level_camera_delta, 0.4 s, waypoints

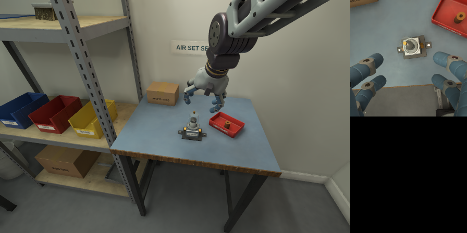R 94 285 453, -9 91 41, 94 22 -27, 69, tips 18 -43 146, 18 42 146, -18 43 146, -18 -43 146. Camera 505, 0 61 79, 100 0 0

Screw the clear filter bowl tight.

done
